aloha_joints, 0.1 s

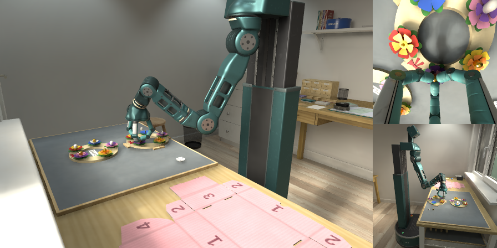R joints 25 19 113 -29 -101 -146, 432 -217 40, 0 0 -100, -31 95 0, 8, tips 0 -11 136, 11 6 135, -10 6 136. Torso joints 599. Base. Camera 892 741 416, -57 -77 -28, -81 59 0
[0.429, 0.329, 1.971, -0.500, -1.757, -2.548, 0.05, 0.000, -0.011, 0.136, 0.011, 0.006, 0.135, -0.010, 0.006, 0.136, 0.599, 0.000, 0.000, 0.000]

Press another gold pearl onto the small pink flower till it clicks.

[0.428, 0.328, 1.972, -0.501, -1.755, -2.547, 0.00, 0.000, -0.005, 0.132, 0.003, 0.001, 0.129, -0.002, 0.001, 0.130, 0.600, 0.000, 0.000, 0.000]
